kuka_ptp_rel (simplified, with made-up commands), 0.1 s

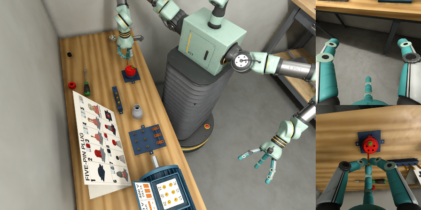R joints -28 121 26 134 130 -80 49, 334 -324 163, 1 0 -100, 87 49 0, 4, tips 0 -10 146, 9 4 146, -9 5 146. L joints 43 118 -94 121 -65 -14 -91, 296 575 68, 76 3 -65, 24 -94 24, 142, tips 0 82 147, 71 -41 147, -71 -41 147. Torso joints 307. Base. Camera 849 401 992, -42 -36 -84, -72 70 6

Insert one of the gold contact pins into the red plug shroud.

R: PTP_REL {A1 -0.34, A2 -0.02, A3 0.00, A4 0.13, A5 -0.47, A6 0.27, A7 0.14}
R: GRIP(0.0)
R: SET_index({index_x -1.0, index_y 1.0, index_z 0.0})
